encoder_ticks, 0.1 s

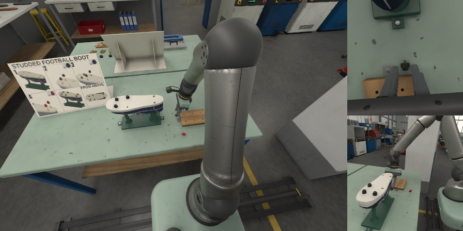R joints -1 23 -5 118 25 43 -111, 480 38 43, 0 26 -97, 100 -2 0, 22. Torso joints 448. Camera 6 138 632, 60 -10 -79, -16 -99 0
2033,2310,1995,3389,2338,2535,786,22,448

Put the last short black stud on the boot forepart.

2036,2315,1998,3396,2345,2518,780,22,448
